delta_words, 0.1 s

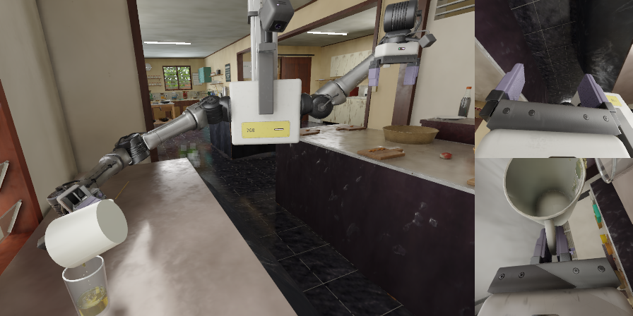R -322 248 470, 79 -15 -59, 34 91 22, 11. L 464 1 749, 0 100 0, -100 0 4, 94. Base. Camera 445, -1 29 96, 100 4 0

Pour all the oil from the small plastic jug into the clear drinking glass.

R left 1 near 1 tipright 1 close 11 L right 0 B500500500
